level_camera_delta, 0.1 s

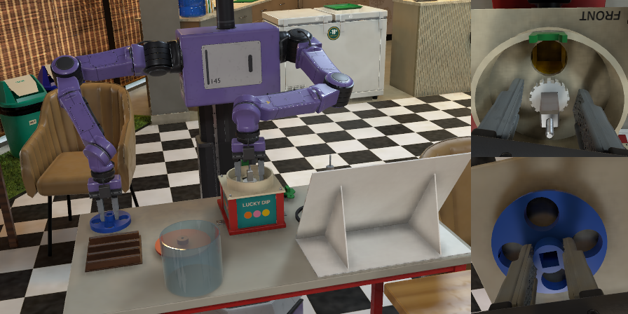R -426 742 1479, 0 100 0, 98 0 19, 31. L 9 638 1466, 0 100 0, 100 0 0, 56. Base. Camera 770, -2 36 93, 100 5 0

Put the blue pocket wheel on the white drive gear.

R500495500500500500469 L500494501 B500500500
